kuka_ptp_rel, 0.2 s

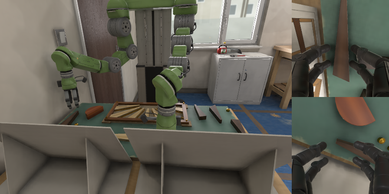R joints 31 -21 79 58 113 156 56, 419 -397 94, 0 0 -100, 89 45 0, 51, tips 19 -34 146, 18 34 146, -18 34 147, -18 -34 147. L joints -9 53 -4 52 136 126 144, 667 106 46, 0 0 -100, -100 1 0, 39, tips 19 27 147, 18 -27 147, -18 -27 147, -18 27 147. Torso joints 696. Base. Camera 1154 113 472, -90 -14 -41, -13 99 -4

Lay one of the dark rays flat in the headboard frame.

R: GRIP(51.0)
L: PTP_REL {A1 -0.02, A2 0.19, A3 -0.22, A4 -0.34, A5 0.37, A6 -0.60, A7 0.39}
L: GRIP(42.5)
